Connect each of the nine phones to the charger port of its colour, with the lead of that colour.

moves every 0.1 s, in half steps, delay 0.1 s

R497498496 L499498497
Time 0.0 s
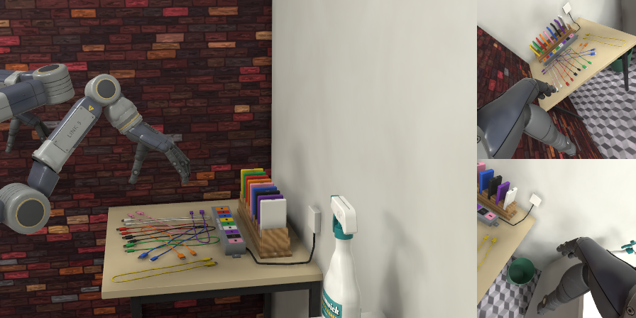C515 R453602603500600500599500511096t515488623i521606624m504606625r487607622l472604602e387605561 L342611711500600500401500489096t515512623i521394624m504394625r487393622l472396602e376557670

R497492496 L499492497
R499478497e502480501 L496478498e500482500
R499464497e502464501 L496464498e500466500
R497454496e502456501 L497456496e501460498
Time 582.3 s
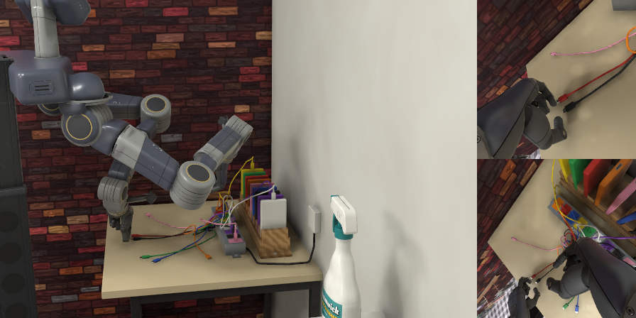C515 R464638706412548506544575548010t515529624i515565625m506544574r490540566l479539559e470612618 L413680702500600509507509401011t517471606i518434608m506456574r490459566l478461559e435589726

L508506502
L517502501e502490501
L519500502
L517500501
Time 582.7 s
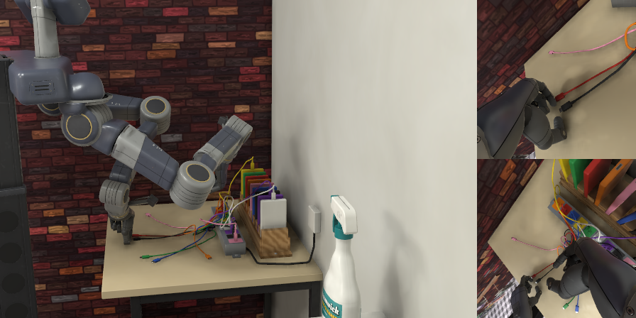C515 R464638706412548506545575548010t515529624i515565625m506544574r490540566l479539559e470612618 L415682702500600509507509401011t517471606i518434608m506456574r490459566l478461559e435589726

L515502501
L513504502i500501500
hold
L502502501
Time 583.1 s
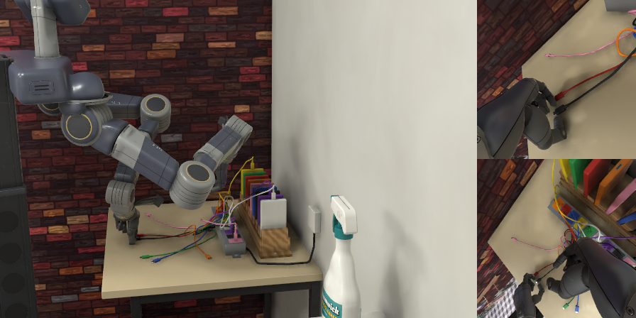C515 R464638706412548506545575548010t515529624i515565625m506544574r490540566l479539559e470612618 L419682702499600509507509401011t517471606i518435608m506456574r490459566l478461559e435588727

Lt501500501
hold
L499502502
L501502503t502501501
L504502502
hold
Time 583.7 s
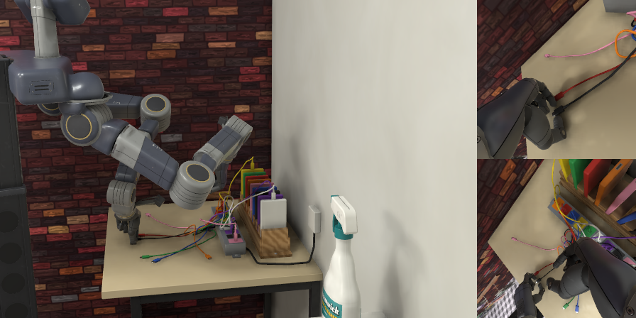C515 R464638706412548506544575548010t515529624i515565625m506544574r490540566l479539559e470612618 L419682702500600509507509401010t517471606i518435608m506456574r490459566l478461559e435588727

hold
hold
Rt500495500i500505500 Lt500496501i500505500
L497502501i501505500
Ri500504500 Lt500496500i501505500
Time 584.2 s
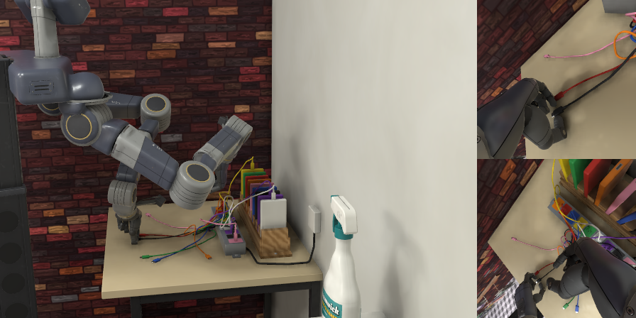C515 R464638706412548506545575548011t515528624i515565625m506544574r490540566l479539559e470612618 L420682702500600509507509401009t518470606i518436608m506456574r490459566l478461559e435588727

Lt500498500i501505500
L495502502t500498500i500505500
Li500505500
Lt500501499i500502498
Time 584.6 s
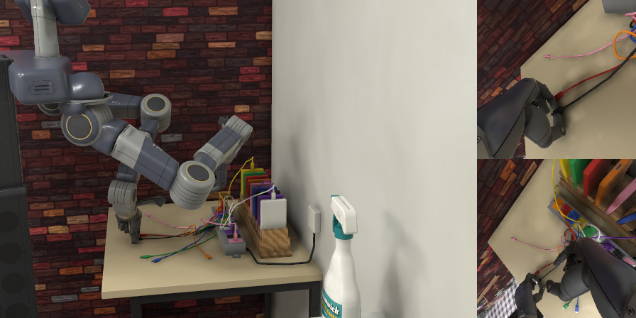C515 R464638706412548506544575548017t515524624i515569625m506544574r490540566l479539559e470612618 L420682702500600509507509401002t518466606i519442608m506456574r490459566l478461559e435588727

Lt500498498i501504497m500500498r500500498l501500498
Lt501494497i502506496m500500497r500500497
Li501506497m500500497l501499497
Lt501493497i501508496m500500497r500500497
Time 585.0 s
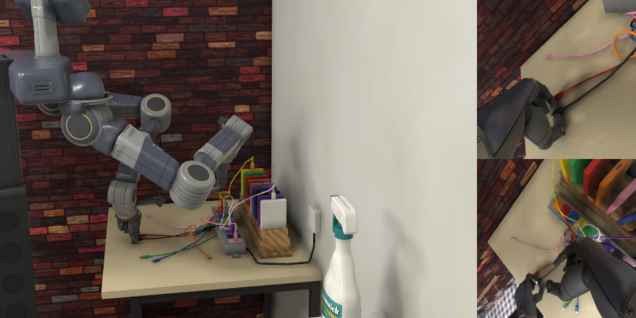C515 R464638706412548506544575548017t515524624i515569625m506544574r490540566l479539559e470612618 L420682702500600509507509401002t518466606i519443607m506456572r490459564l479461558e435588727

Lm500500497r500500497l501500498
L497498501m500500497l500500498
L497490501m500500497r500500497l500500498
L497480501
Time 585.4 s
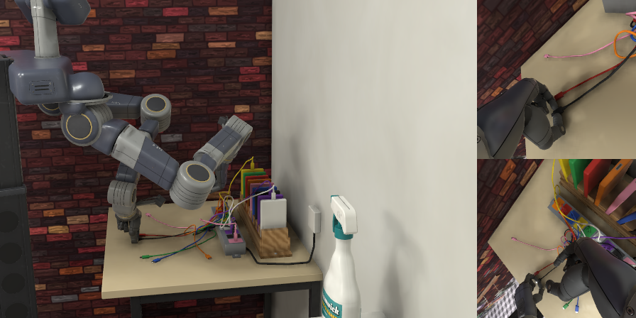C515 R464638706412548506544575548017t515524624i515569625m506544574r490540566l479539559e470612618 L420682702500600509507509401001t518466606i518443608m506456569r490459561l479460555e435588727

L497472501m500500497r500499497l500499498
L503466499498502499500
L511460496495502497500m500500497l500499498
L521458492484504488500m500499498r499499498e503454526
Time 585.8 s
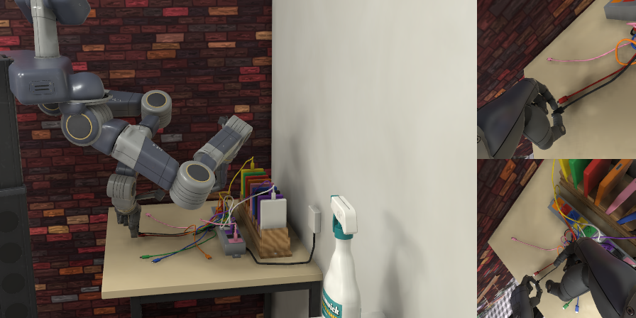C515 R464638706412548506544575548017t515524624i515569625m506544574r490540566l479539559e470612618 L420677702500600508506508401001t518466606i518443608m507456565r490459558l479459553e436585729

L534464490465510476500
R499500493494502499500 L542470487454516467500
R501500480483504499500 L543474485452518461500
R506498454473510496500 L547474480456518457500
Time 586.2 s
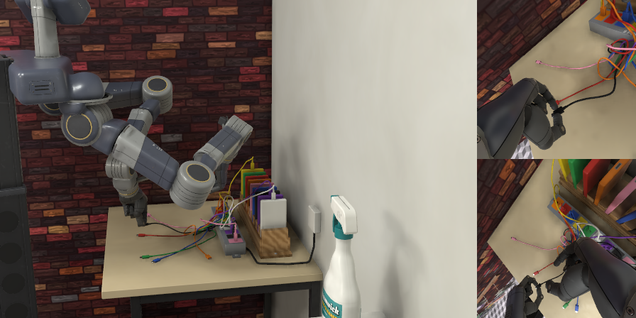C515 R465638705412548506545576547017t515524624i515569625m506544574r490540566l479539559e470611618 L428669699515598485499485401002t518466606i518443608m506455563r490458556l478459551e435575739

R515492423464518492500 L553472472464514454500
R523484407459520485500e513442451 L560466462479504450500
R526478408456518481500e523400451 L569458453497490450500
R525476425452512484500e530374474 L574446447514478458500
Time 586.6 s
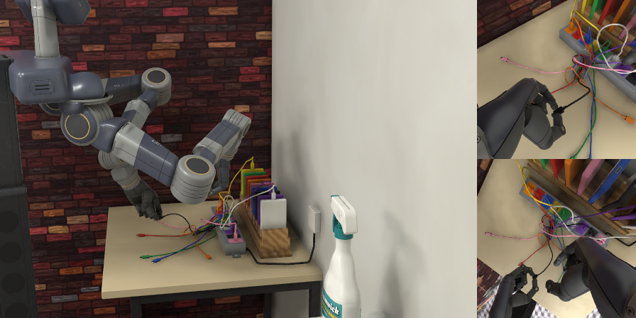C515 R468637691416555503554582521017t515524624i515569625m506544574r490540566l479539559e472604611 L441662692543581460480465409002t518466606i518443608m506455563r490458556l478459551e434571744

R517482446448506493500e533368518 L574434442526468477500
R507490468452502499500e528394544 L560436449529466496500
R494498484462502502500e519430544 L536450466521474508500
R488504492477502502500e509460533 L517472484512486508500
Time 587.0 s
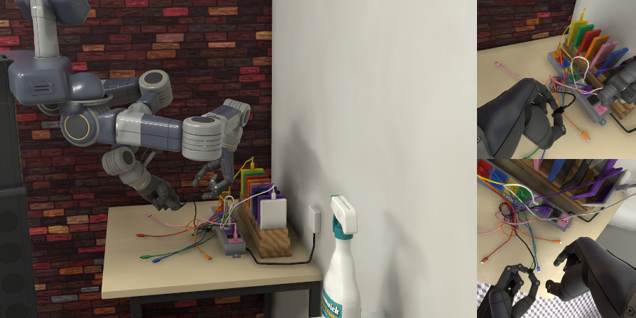C515 R472633677420559487560579488017t515524624i515569625m506544574r490540566l479539559e478578611 L457649681564575483495483402002t519466606i518443608m506455563r490458556l478459551e436570725

R492502498489500499500 L505488494t499492496r500499499l500499499
R496498500 L499496497500500500500
L497498501
hold
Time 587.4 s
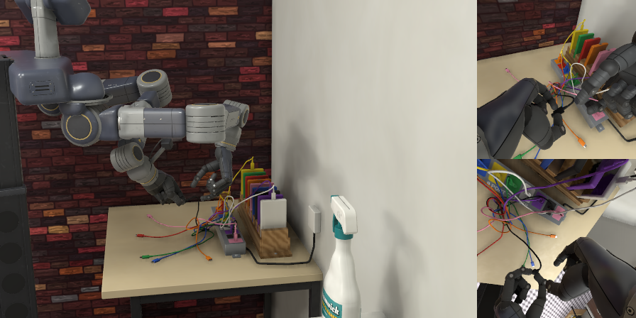C515 R471634676420556481560578479017t515524624i515569625m506544574r490540566l479539559e479573615 L460645679561578491501488401002t518466606i518443608m506455563r490457556l478458551e436569721

R497500501
hold
R497502501 L496500503
hold
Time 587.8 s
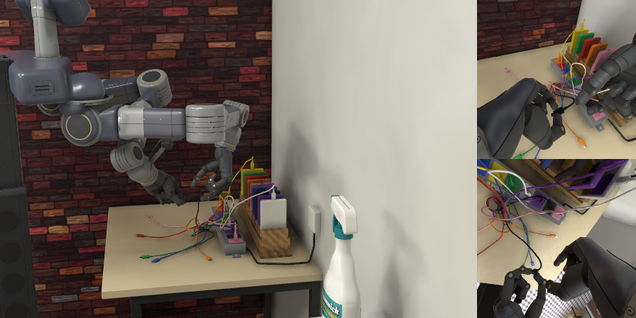C515 R471634676420557481560578479017t515524624i515569625m506544574r490540566l479539559e479573615 L460646679561578491501487401002t518466606i518443608m506455563r490457555l478458550e436569721

hold
hold
R473512496503510493500t500502500i500499500
R452524495507518486500t500507499i500494499m500500499r500500499l500500499
R453528506505512489500t500502500i500499500m500499500r500501500l500501500
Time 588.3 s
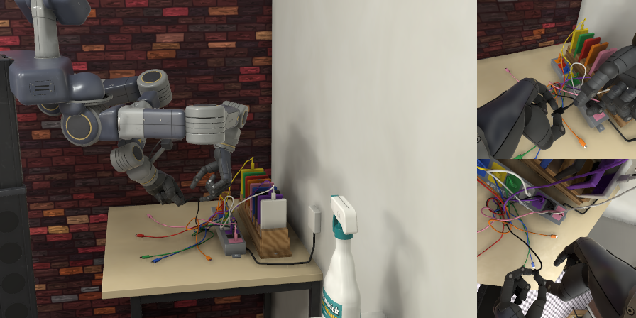C515 R469636676420558484560577478017t515524624i515569625m506544574r490540566l479539559e478574613 L460646680561578491501487401002t517466606i518443608m506455563r490457555l478458550e436569721

R467526522502504496500t501506499i501494499m500500499r500500499l500500499
R482520524t500501500i500499500m500500501r500500501l500500501
R491510518t500498501i500501501
Ri499503501
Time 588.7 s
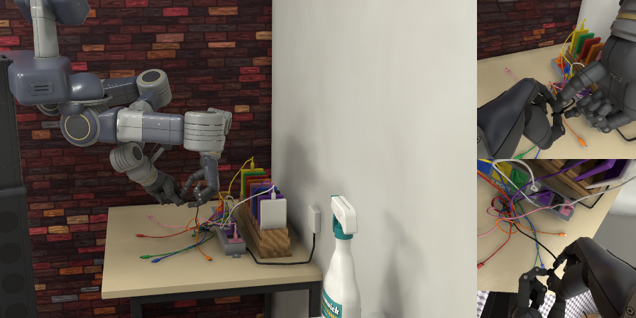C515 R462641679422562490563574477009t515530623i516564625m507544573r490540565l479539559e478577613 L460646679561578491501487401002t517466606i518443608m506455563r490457555l478458550e436569721

hold
hold
R497500501
Rt500506500i500495500
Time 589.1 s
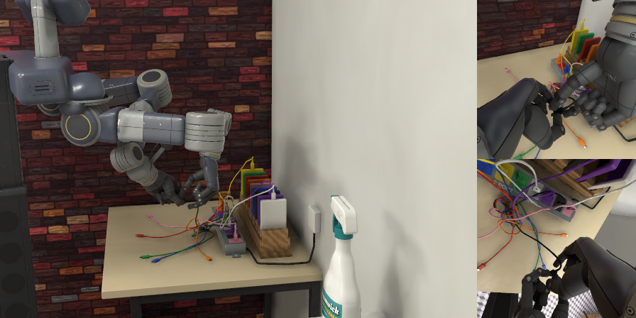C515 R462642680422562490563574477013t515527625i515567626m507544574r490540566l479539560e478577614 L460646679561578491501487401002t517466606i518443608m506455563r490457555l478458550e436569721

R499502502504494506500t500507500i500494500
R502504501507490514500i500494500
Rt500506500i501494500
R498500499501498503500t500505500i501494500
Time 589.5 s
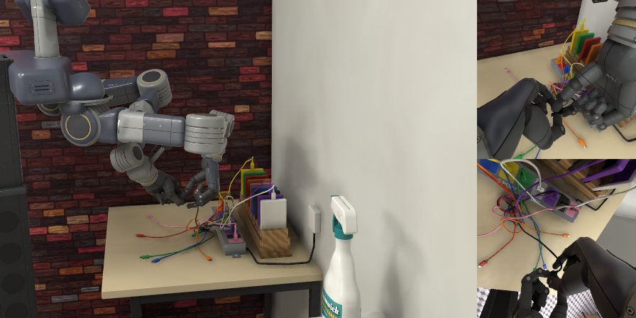C515 R462642680420558488560578481005t515533625i515562626m507544574r490540566l479539560e478579613 L460646679561578491501487401002t517466606i518443608m506455563r490457555l478458550e436569721

Rt500505500i501494500
Rt500506500i501494500
Rt500507499i501494499
Rt500507498r500500499
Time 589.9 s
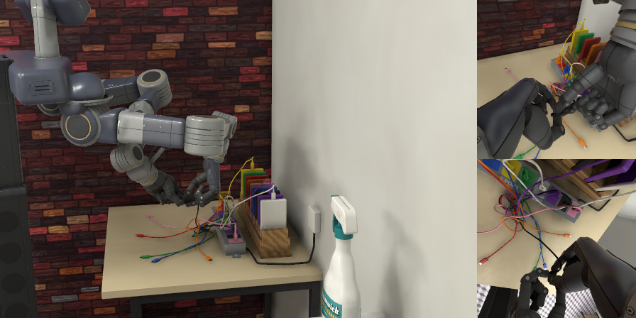C515 R462642679419557488559579482000t515536625i516556626m507544574r490540566l479539560e478580613 L460646679561578491501487401002t517466606i518443608m506455563r490457555l478458550e436569721

Rt501512496i502489496m500500498r500500498l500500498
Rt501516495i502485495m500500497r500500497l501500497
Rm500500497r500500497 Lt500494497i501506498
Rm500500497r500500497l501501497 L496498500t500498499i500502499
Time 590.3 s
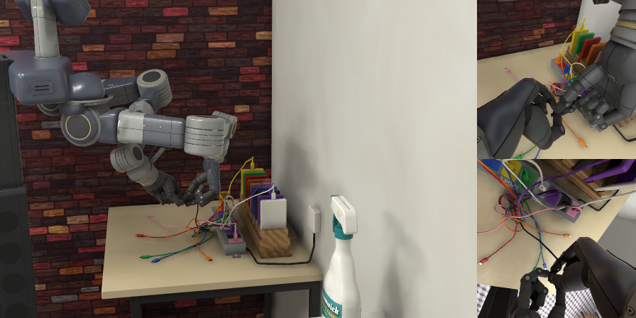C515 R463642679419557488559579482000t515538625i517554626m507544573r490540565l479539559e478580613 L460646679561578491501487401002t517466606i518443608m506455563r490457555l478458550e436569721

Rm500500497r500500497 Lt500501500i500499500
Rm500500497r500500497l500500498 Lt500502500i500498500
Rt502516495m500500497r500500497l500500498 Lt500504501i499496500
Lt500505500i499495500
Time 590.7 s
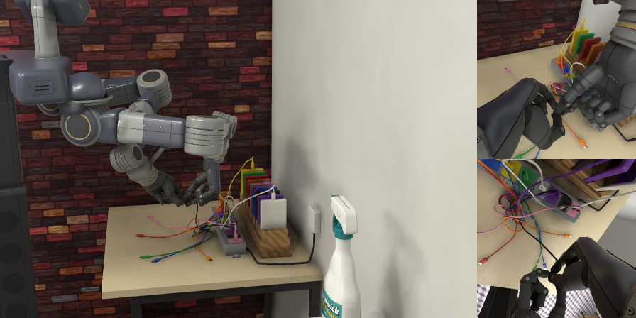C515 R462642680419557488559579482000t514538625i516554626m507544569r490540561l479540555e478580613 L460646679561578491501487401003t517467606i518442608m506455563r490457555l478458550e436569721

Ri503485495m500500497r500501497l500501498 Li499494499m500501505r500502504l500502504
Lt501501499m500500506r500501503l501503504
Rm500500497l500501498 Lm500500506r500502507l500501504
L495498502m500500506r500501504l500500502
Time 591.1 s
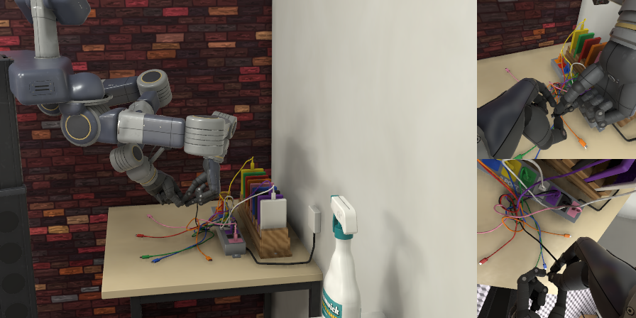C515 R462642679419557488559579482000t514538625i518554626m507544566r490541558l479540553e478580613 L460646679561578491501487401011t517472606i518436608m507456567r490459558l478460553e436569721

Rt502517494m500501498r499501499l500501499 L490496502m500501505l500500502
R499498502 L486490502r500500502
R501496503 L481484502r500500502l501500502
R506492501r500501499 L472478502r500500502e496474494
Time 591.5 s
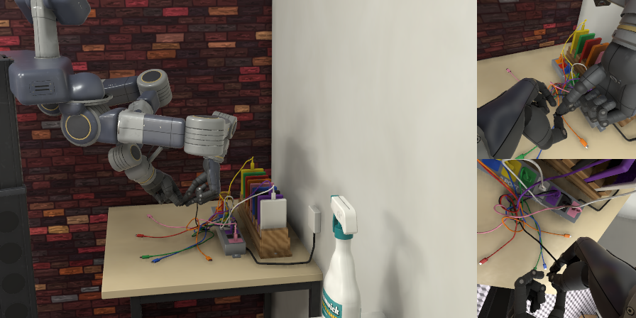C515 R463642680419557488559579482000t514538625i518553626m507545563r490542557l478541551e478580613 L458645679561578491501487401010t518471606i517435608m507457573r490460562l478460556e436568721

R511486501502498501500 L469476505r500500502l501500502e494458490
R514480498508494502500 L479482503490502502500r500500502l500500502e495464511
R517476497514486502500e496492485 L495492502479504503500
R520472494527474504500e491496472 L509502500462504500500
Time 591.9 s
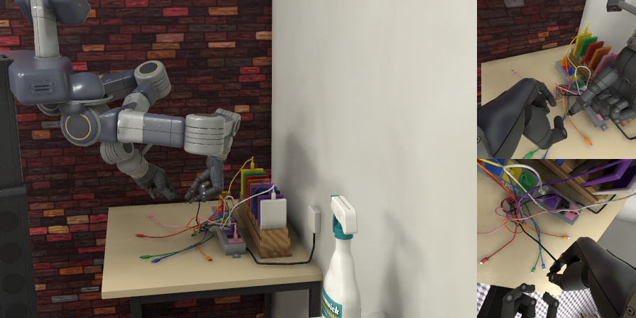C515 R465640679419557487558580485000t513538625i518553626m507545563r490542556l478542551e478579613 L453641680561578488501485401010t518471606i517435608m507457574r490460565l479460558e435562721

R525470494539464506500e488508465 L516508499452504499500l501501501
R526472492544458505500 L521512497446502496500m500500501
R524474492542458505500 L522514495446498492500
R524476492544460501500 L523516493447492490500e489544579
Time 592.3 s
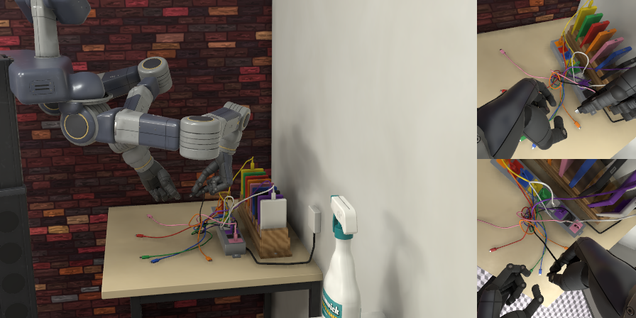C515 R471634678421558482555581520000t513538625i518553626m507545563r490542556l478542551e476580605 L457642678561570462498453412010t518471606i517435608m507457574r490460566l479461560e434561738

R525476494545460499500 L528514493451486487500e489556566
R527478495546460497500 L530514492455478487500e491556547
R528480498545462493500 L532512493460470487500e496554522
R528480498547466489500 L533510491465462490500
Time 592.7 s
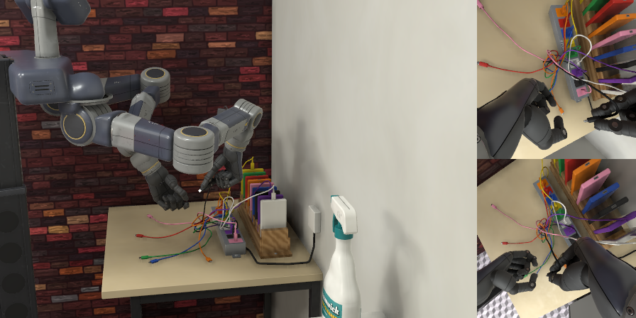C515 R477629676427565479542568560000t513538625i518553626m507545563r490542556l478542551e472586599 L464644676571547447501425434010t518471606i517435608m507457574r490460566l479461560e432572751

R529480499550468488500e484532483 L536506490471456495500
R532482502548470488500e485530489 L536502490475454501500
R536482508548472483500e488532497 L537498493477454507500
R537484515545474480500e493532505 L537494496477456516500
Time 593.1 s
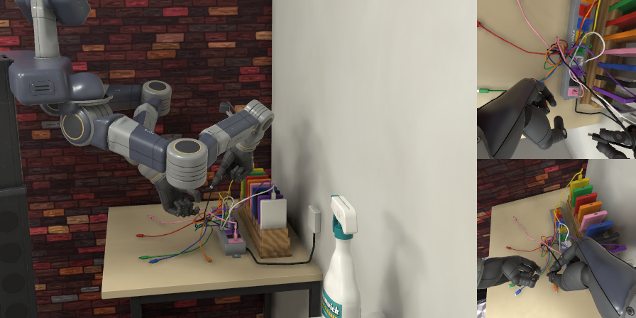C515 R485626676437577488528537588000t513538625i518553626m507545563r490542556l478542551e469592596 L473645674587533464515411456010t518471606i517435608m507457574r490460566l479461560e433582749

R535488519542476478500e497530512 L537490498479462521500
R523492513525484485500e498518508 L522492500486478515500
R506496505
R497498501501500498500
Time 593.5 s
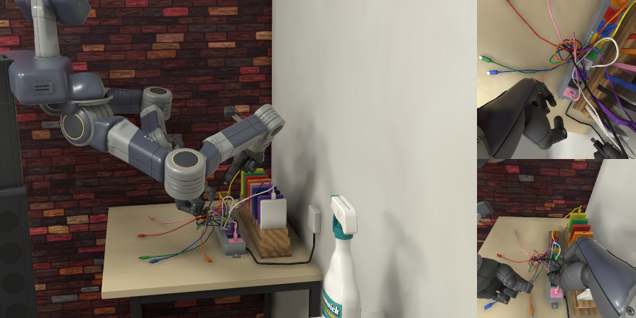C515 R493624680449586502516507598000t513538625i518553626m507545563r490542556l478542551e468598597 L480645674590540483536410476010t518471606i517435608m507457574r490460566l479461560e433585746

R496498500
hold
hold
hold
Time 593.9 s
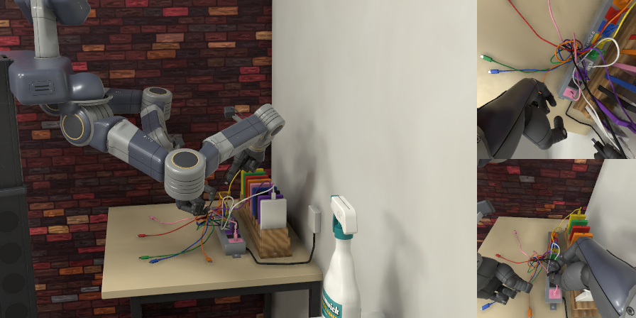C515 R493624680449586502516507599000t513538625i518553626m507545563r490542556l478542551e468598597 L480644674590540482536410476010t518471606i517435608m507457574r490460566l479461560e433585746

L500498500
hold
L497498501
hold
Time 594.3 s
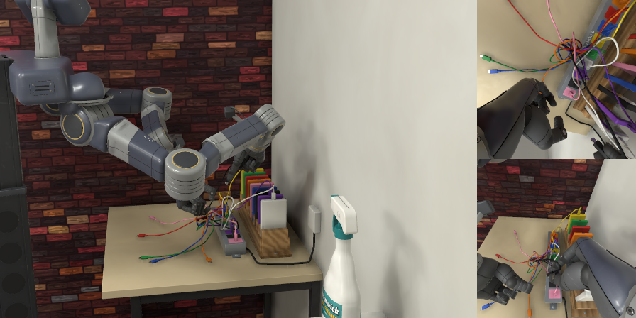C515 R493624680449586502516507598000t513538625i518553626m507545563r490542556l478542551e468598597 L481644674590540482536410476010t518471606i517435608m507457574r490460566l479461560e433585746

hold
R516496517510488483500 L514492502487490514500
R534494532517478464500 L534484503471480528500
R539496539514478451500 L541482506462482533500
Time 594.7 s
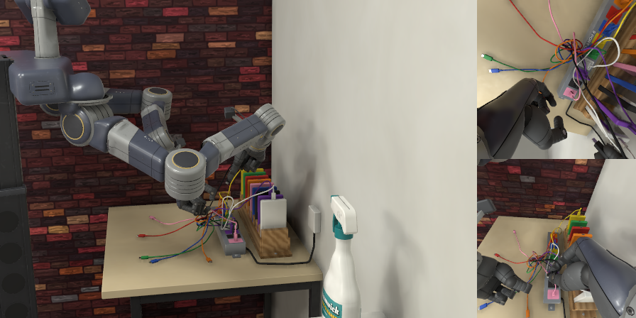C515 R494624680451587503515506599000t513538625i518553626m507545563r490542556l478542551e468598598 L481644674589541483537410477010t518471606i517435608m507457574r490460566l479461560e433585747

R536498540506480445500e513486515 L536482508459492531500
R534502541501482443500e512482512 L531480510456498528500
R532506540497488441500e510486511 L528480511451502523500
R534512541495492440500e506492510 L525482512449506518500
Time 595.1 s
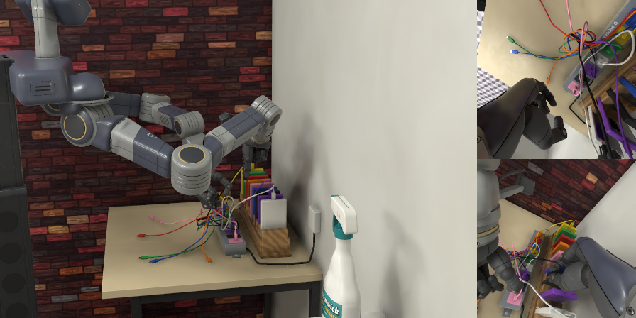C515 R505624689490599504496496600000t513538625i518553626m507545563r490542556l478542551e471596602 L490641675578557475561421510010t518471606i517435608m507457574r490460566l479461560e430590754

R537518538496494443500e505496509 L521486512450506512500
R537520529497496459500 L513490511459506507500
R533520518500498478500 L505494507470504503500
R520520509500500491500 L501498503484502501500
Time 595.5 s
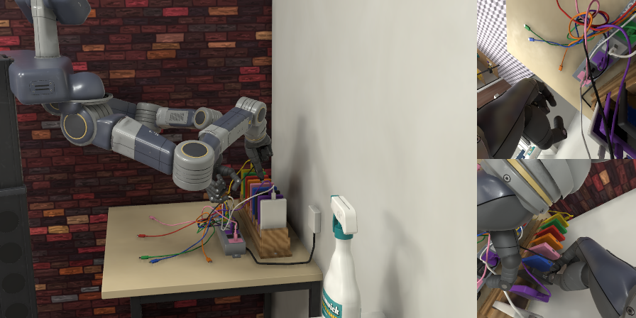C515 R515628697528596501490501600000t513538625i518553626m507545563r490542556l478542551e472595604 L495638677571552453569436533010t518471606i517435608m507457574r490460566l479461560e424600761

R505518503
R498510499
hold
R496498500
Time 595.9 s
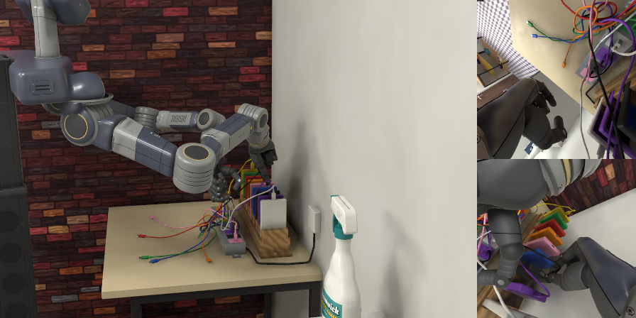C515 R518632698532595501490502600000t513538625i518553626m507545563r490542556l478542551e472597605 L495637677570549448570439537010t518471606i517435608m507457574r490460566l479461560e422602761

hold
hold
L497498501
hold
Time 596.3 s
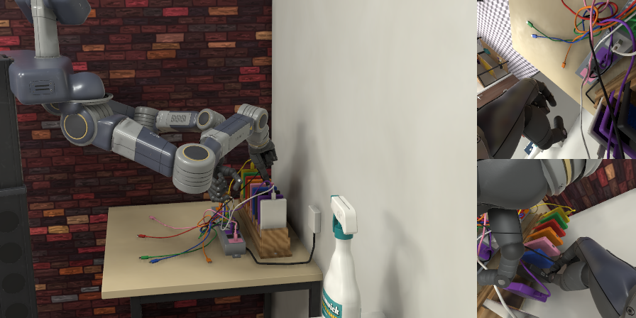C515 R518632698532595501490502600000t513538625i518553626m507545563r490542556l478542551e472597605 L495637677570549448570439537010t518471606i517435608m507457574r490460566l479461560e423602761

R497496501 L496498500
hold
hold
hold
R499500502502510510500
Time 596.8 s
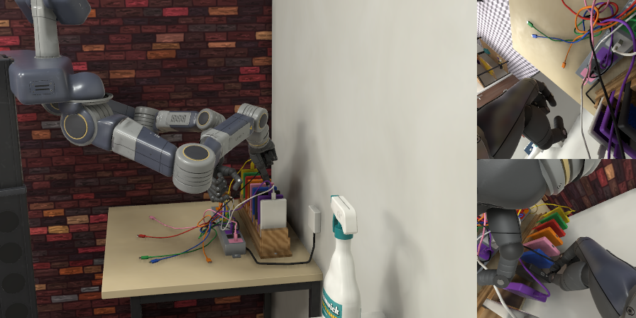C515 R518632698532595501490502600000t513538625i518553626m507545563r490542556l478542551e472597605 L495637677570549448570439537010t518471606i517435608m507457574r490460566l479461560e423602761

R502504501505522522500
R504506502507526528500
R503506504505526527500
R503504504500524524500
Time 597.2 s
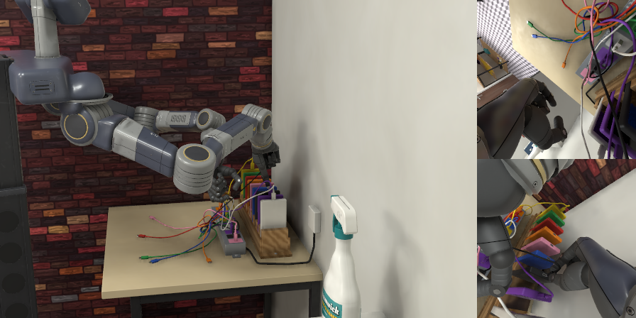C515 R519633698519598501503498600000t513538625i518553626m507545563r490542556l478542551e472598606 L495637677570549448570439537010t518471606i517435608m507457574r490460566l479461560e423602761

R504502502497522521500
R504502502498520519500e510486516
R504502502497518516500
R501498503497512510500
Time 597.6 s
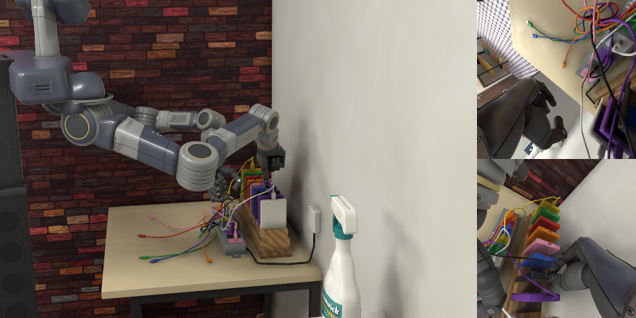C515 R519634699502600498520501598000t513538625i518553626m507545563r490542556l478542551e474596609 L495637677570549448570439537010t518471606i517435608m507457574r490460566l479461560e423602761

hold
R497498501
hold
hold
R498500499502502501500
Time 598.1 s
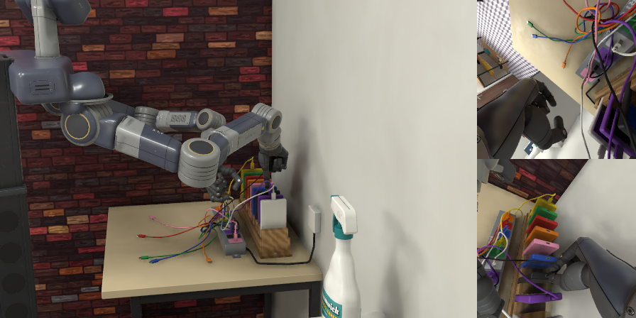C515 R520634699498600497525503597000t513538625i518553626m507545563r490542556l478542551e475595611 L495637677570549448570439537010t518471606i517435608m507457574r490460566l479461560e422602761

R498500499503504499500
R498500499503504499500
R497500501
R499500502501500498500
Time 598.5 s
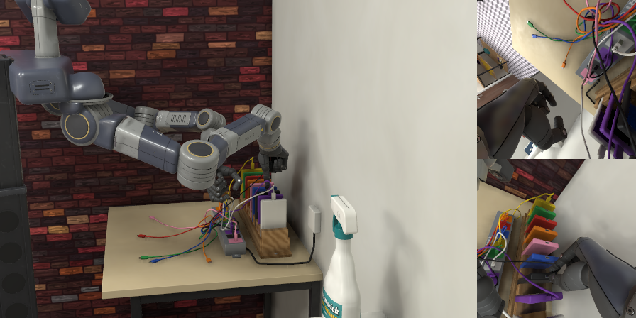C515 R520634698498600499527502596000t512538625i518553626m507545563r490542556l478542551e474596610 L495637677570549448570439537010t518471606i517435608m507457574r490460566l479461560e422602761

R497500501500498496500
R496500500502494492500
R494502499503492490500
R494502499501504489500
